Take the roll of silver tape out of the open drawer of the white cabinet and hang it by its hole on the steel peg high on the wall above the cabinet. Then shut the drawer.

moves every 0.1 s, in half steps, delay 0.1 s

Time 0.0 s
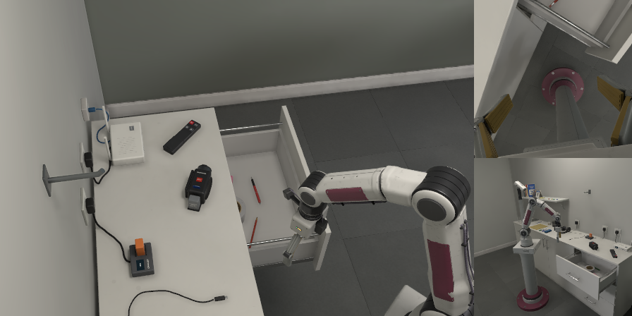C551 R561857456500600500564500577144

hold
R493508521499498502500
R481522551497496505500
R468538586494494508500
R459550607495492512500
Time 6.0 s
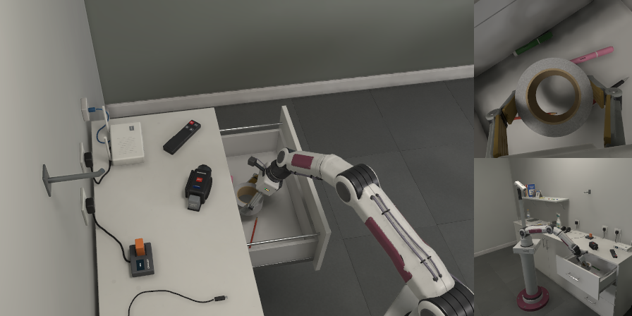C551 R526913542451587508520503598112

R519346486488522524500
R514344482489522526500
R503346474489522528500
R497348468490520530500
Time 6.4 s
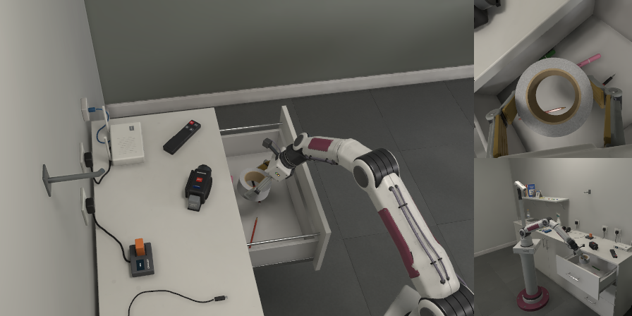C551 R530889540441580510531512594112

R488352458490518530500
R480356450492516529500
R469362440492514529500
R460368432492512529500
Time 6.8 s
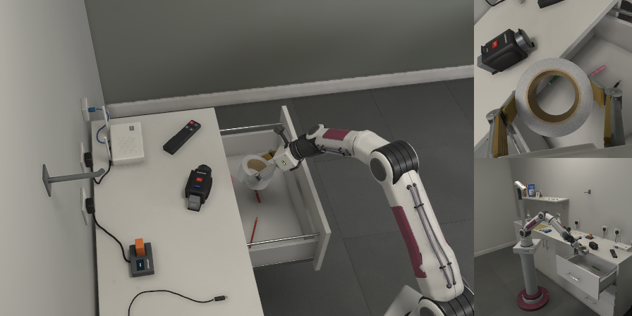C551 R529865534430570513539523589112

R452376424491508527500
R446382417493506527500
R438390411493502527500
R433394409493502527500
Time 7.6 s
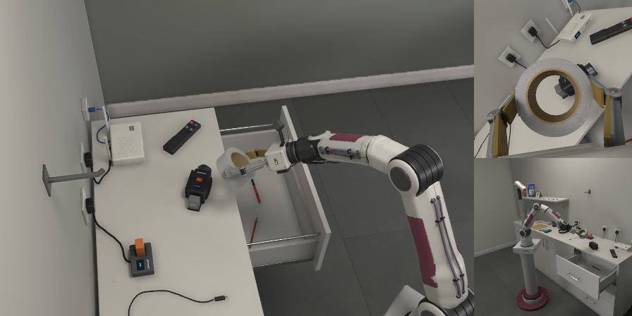C551 R511828508413547514536541584112

R430400403493496529500
R430402403493496529500
R430400405493496529500
R430402405493496529500
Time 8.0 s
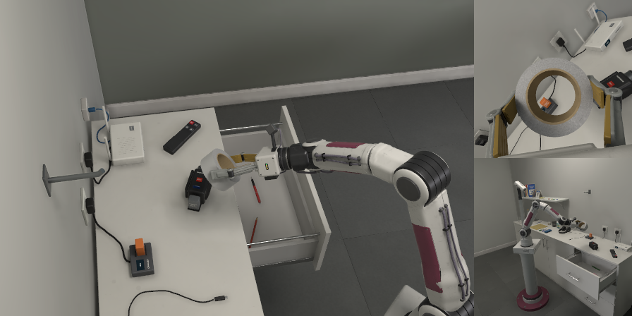C551 R499812493407534512528549582112

R430400405493496529500
R432400403493496529500
R432400403491496527500
R432400403491494527500
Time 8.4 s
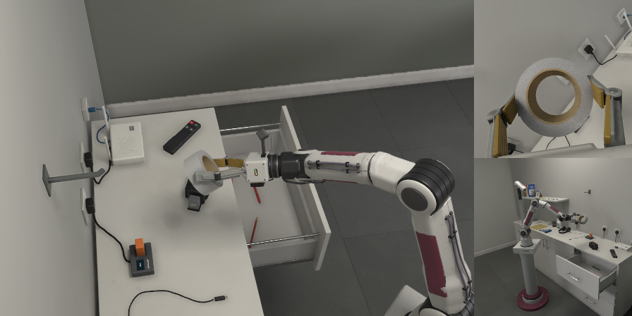C551 R488797478402519509518556581112

R430400405490494530500
R431400407490494530500
R436404410489494528500
R442412417490494525500
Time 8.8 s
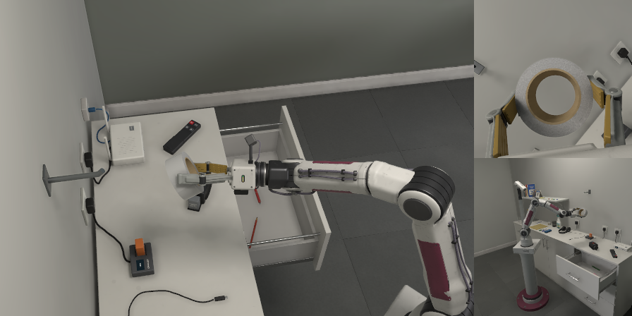C551 R476781462400504506507562578112

R452428432491496521500
R463446448494496516500
R479468469497498511500
hold
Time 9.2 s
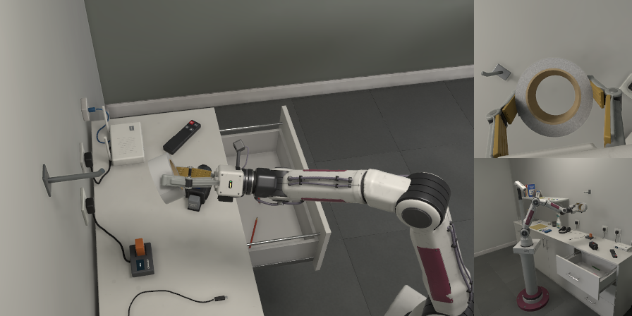C551 R468768451400492504497566575112

hold
R500498500
hold
hold
R491468482498498507500
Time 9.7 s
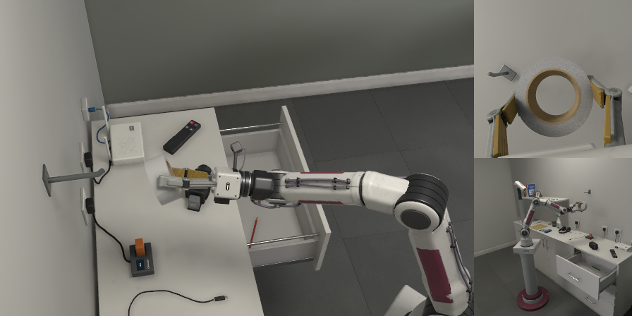C551 R467766449401490503495566575112

R481436462497496513500
R471404440497492519500
R466388430498492521500
R466382429498490523500
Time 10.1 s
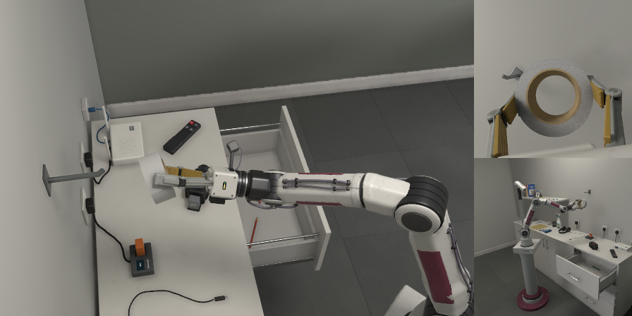C551 R463757443401483501489567574112

R465380427496490524500
R462384430496492524500
R457394433498492521500
R445418443498494517500
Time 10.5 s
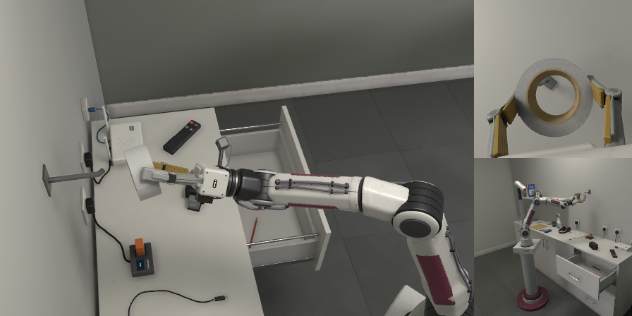C551 R457738431404471496477566572112

R432446457499496513500
R419474469
R413490476
R410498481
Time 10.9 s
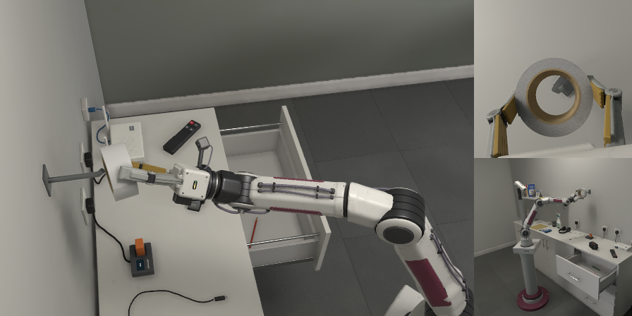C551 R444729424407465494471564571112

R412504483
R419510485
R430518486
R450530491
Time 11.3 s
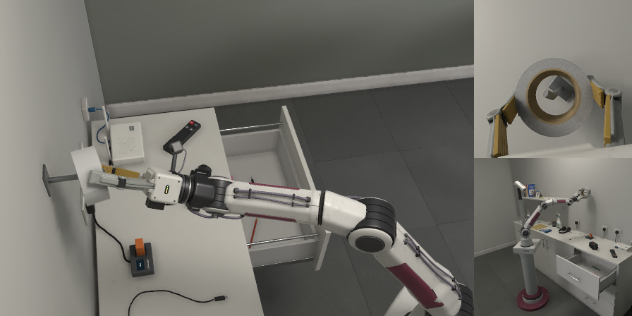C551 R432730421407465494471564571112

R468536496
R485538500
R494534500
R498524499
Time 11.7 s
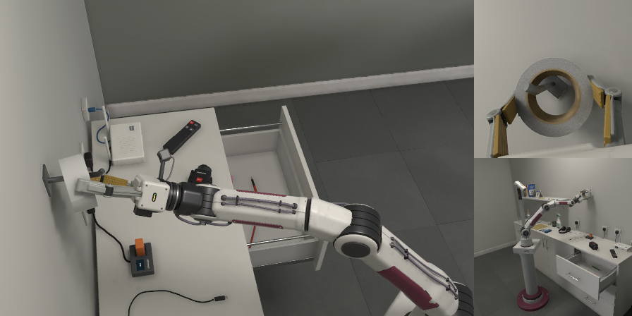C551 R427736421407464494471564571112

hold
hold
R500502500
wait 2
R500504500500500500532
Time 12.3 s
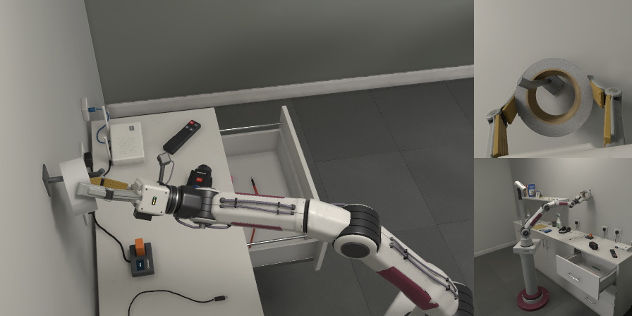C551 R427737421407464495471564571112

hold
hold
hold
hold
R502498499
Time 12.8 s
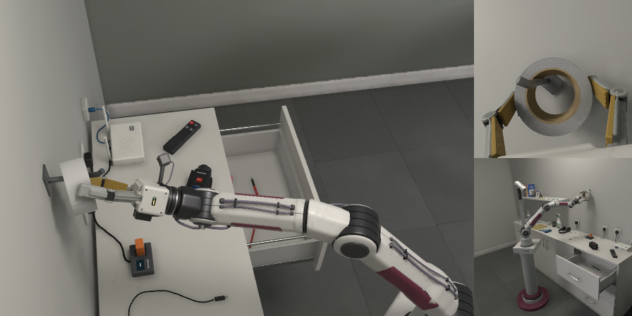C551 R427738421407464495471564571132

hold
hold
R516500504
R546504508
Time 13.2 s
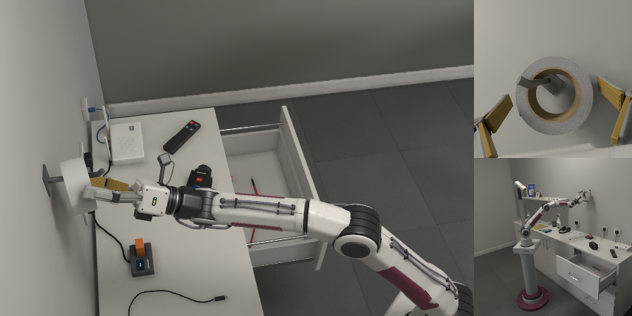C551 R427738420407464495471564571144

R579506515
R603508519
R610508522
R603508519
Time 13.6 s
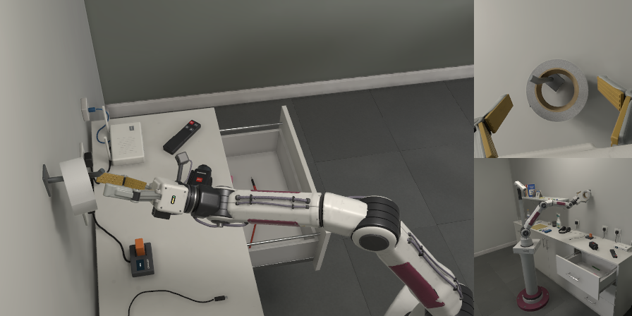C551 R439739423407464495471564571144

R579508515
R548504509
hold
hold
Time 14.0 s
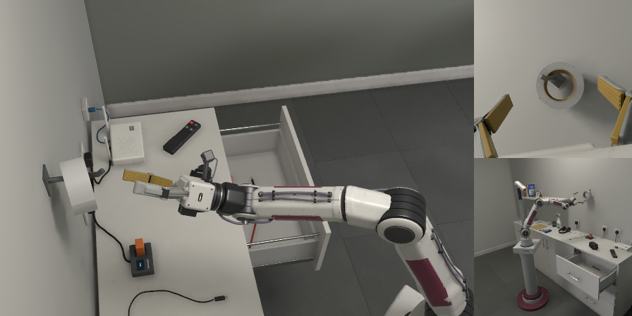C551 R451740425407464495471564571144

hold
hold
R523520523504502493460
R546542545508506485460
R574562571513510480460
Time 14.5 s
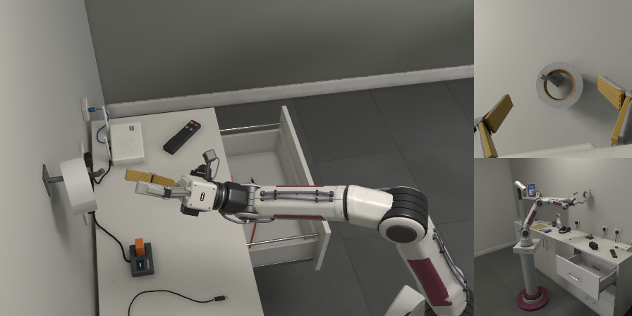C551 R453741426406466495472564572144

R584572578516512477500
R590576585516514477460
R590578585516514475460
R590578587516514475460
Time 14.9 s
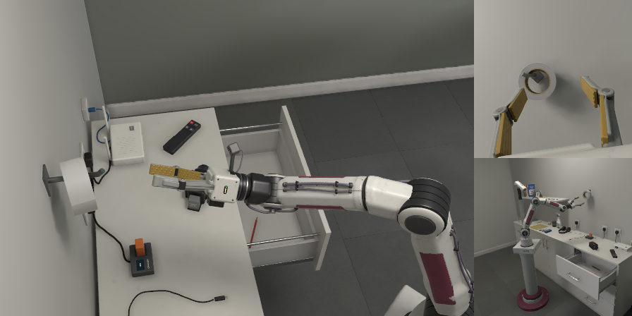C551 R466752439403477499485560578095

R590578587514514475460
R592578586514514475460
R592578586512514476460
R592578586512514476467
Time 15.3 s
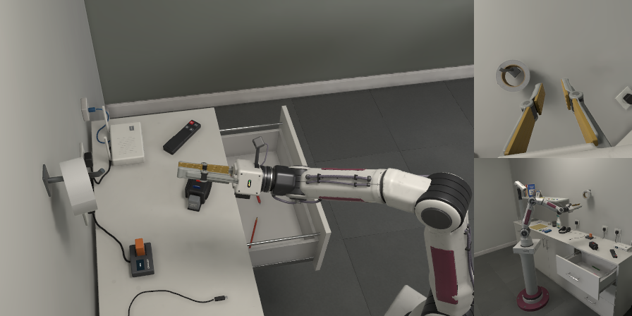C551 R481765453401490505499555584020

R593576588510514476500
R593578588510514476500
R593576588510514476500
R590578587510514476500
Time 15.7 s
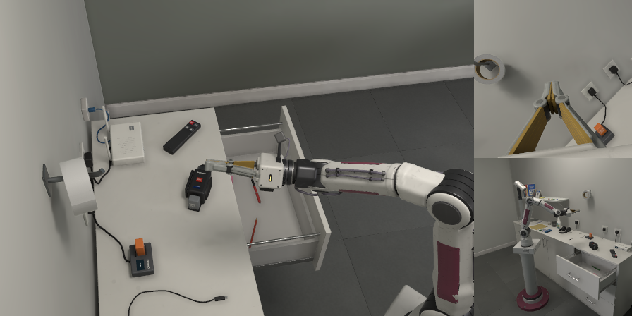C551 R496777467401502512512549586000

R590578587508514477500
R592578586508514477500
R593578588506514478500
R593578588506514478500
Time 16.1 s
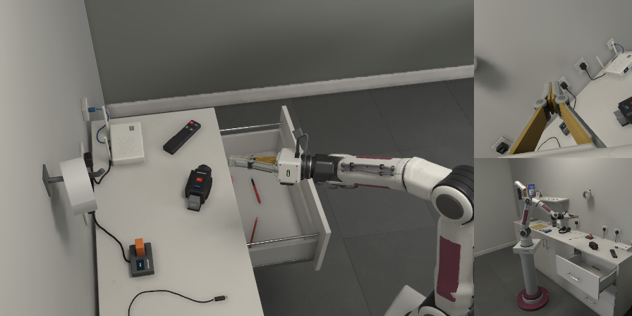C551 R511790481403514520524542587000

R593578588504512478500
R592578586504512478500
R594578586504512478500
R592576586502512479500
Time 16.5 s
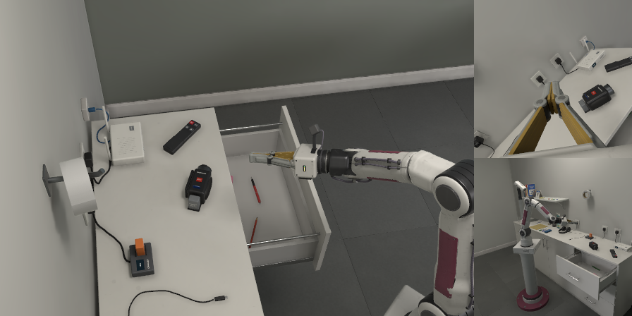C551 R526802495407525526534537587000

R595576588502510479500
R593578588502510479500
R595578588502510479500
R592578586502510479500
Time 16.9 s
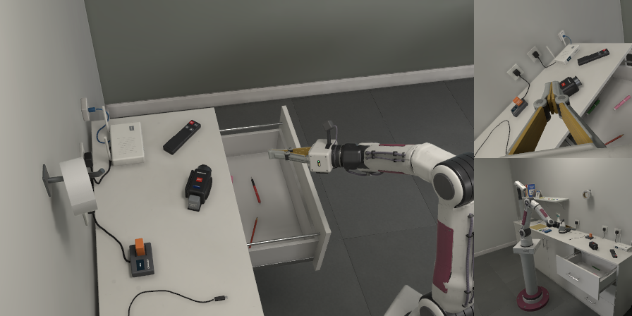C551 R542815509412534532543531585000

R594576586500508479500
R592576586501506481500
R594578586501506481500
R592578586503504482500
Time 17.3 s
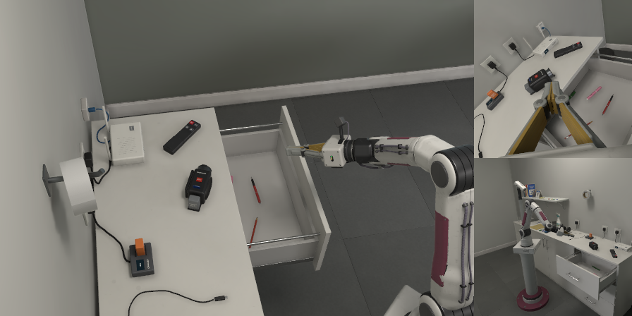C551 R557827522417544535549525583000

R594578586503504482500
R594576586503504482500
R594576586503504482500
R592576586505502482500
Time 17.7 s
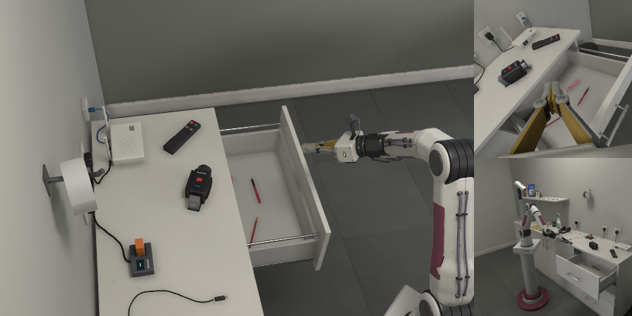C551 R572839536422551537552519583000

R592580586505500482500
R587586584505498482500
R580596580505496480500
R567608571505490480500
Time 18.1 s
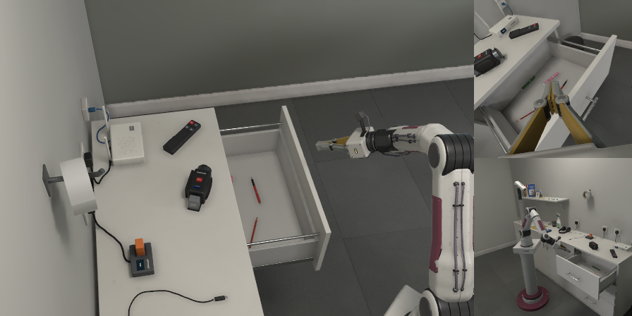C551 R586852550427557538553512584000

R553620562504486478500
R534632549502482479500
R514638536502480479500
R497634519501478481500
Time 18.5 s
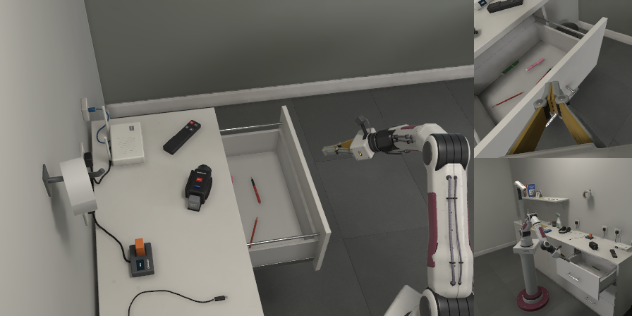C551 R595872560431565533547505588000

R486624508502478483500
R482600501500482485500
R483576498499486490500
R487544499
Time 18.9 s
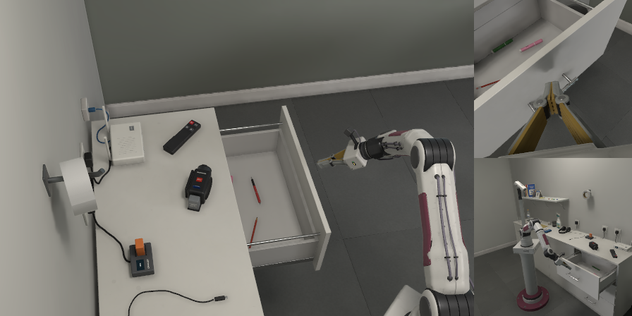C551 R593891561434571525536501593000

R494522500
hold
hold
hold
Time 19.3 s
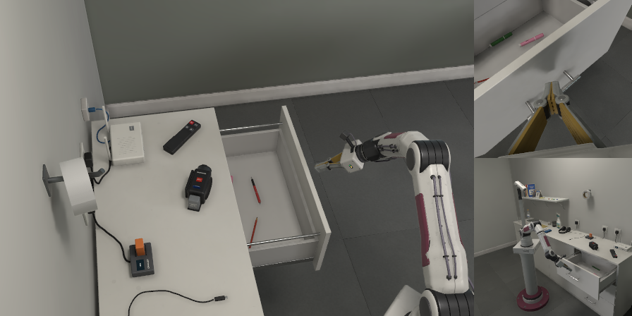C551 R592895561434572523534500594000

R480498495
R461498492
R440498487
R434500487
R419498483
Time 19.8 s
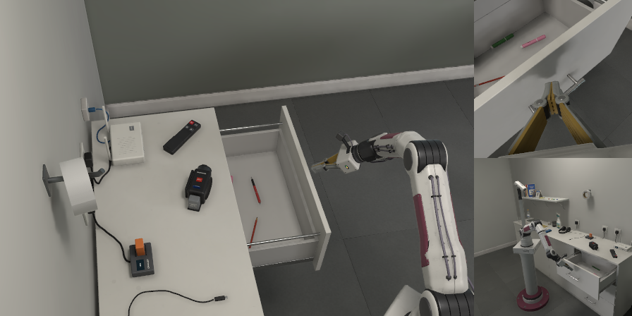C551 R587895560435572524534500594000

R403500481
R377500476500498500500
R368500474
R364498473
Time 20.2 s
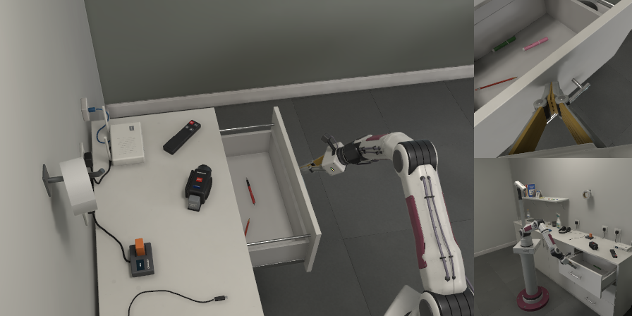C551 R573895558435572524534500594000

R361498472
R361498472
R361500472
R361500472
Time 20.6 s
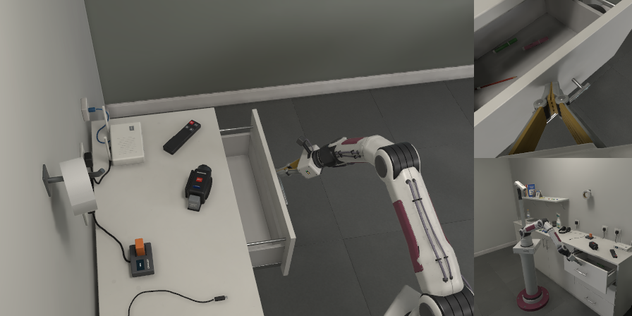C551 R549895553435572524534500594000

R361500472
R368500472
R379500475
R399500478
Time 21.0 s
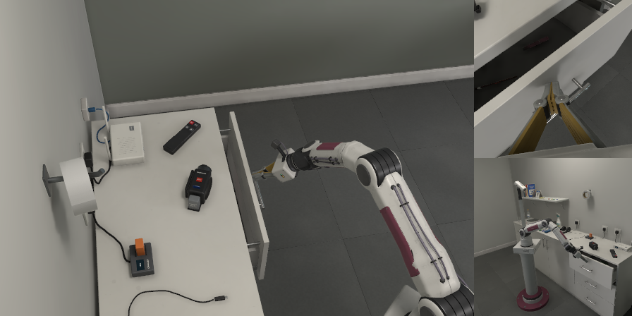C551 R528895549435572524534500594000

R417500484
R439500488
R454500492
R467500495
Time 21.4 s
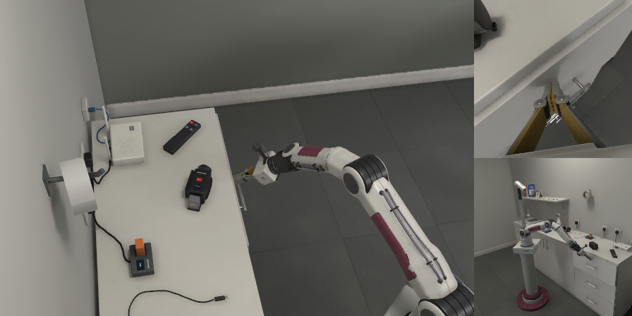C551 R516895547435572523534500594000

R474498497
hold
hold
R494500500
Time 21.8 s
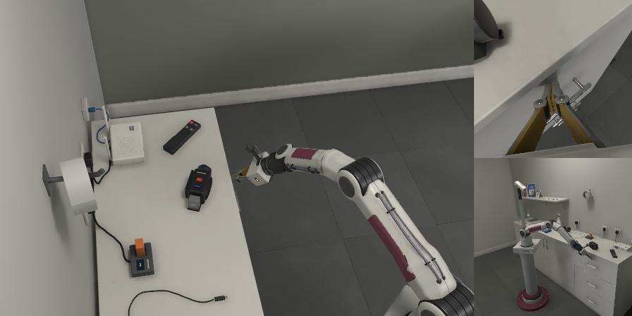C551 R511895546435572523534500594000

hold
hold
R522490504
R551478511501500502540
R582462519500500500540
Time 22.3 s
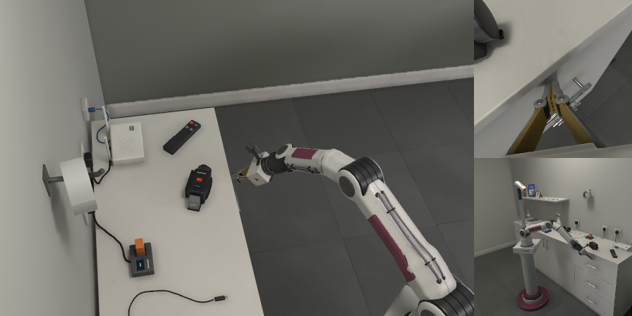C551 R512894546435572523534500594000

R597452521500500500540
R594450518500500500540
R585454514500500500540
R567462510500500500540
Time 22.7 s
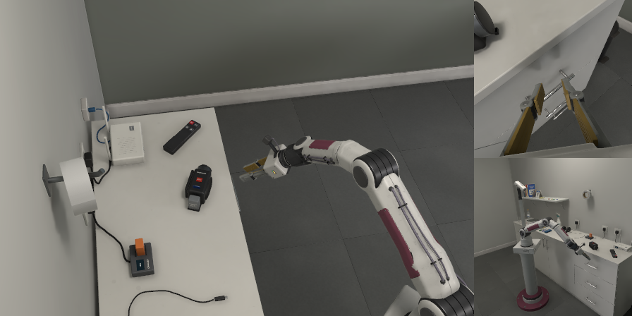C551 R527887549434572524534500594047

R550470509499500498540
R531482506499500498540
R516492504499500498540
R504498501500500500540
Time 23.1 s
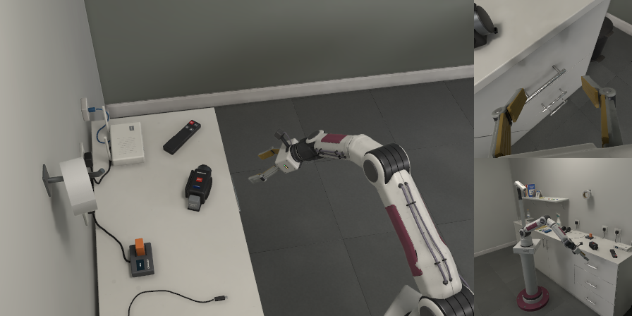C551 R535882550435572524534500594105

R500500500500500500530
hold
hold
hold
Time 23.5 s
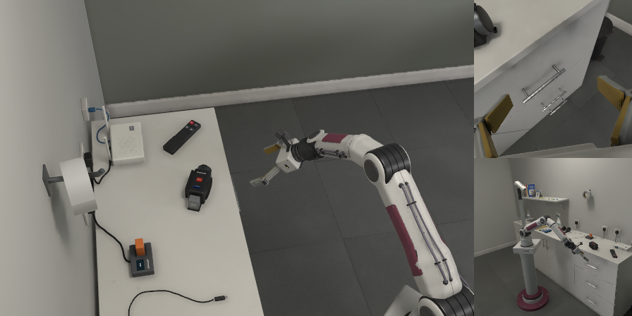C551 R535882550435572524534500594144

hold
hold
hold
hold
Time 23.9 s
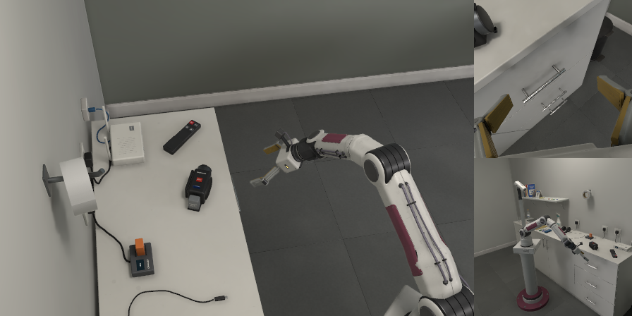C551 R535882550435572524534500594144

hold
hold
hold
hold
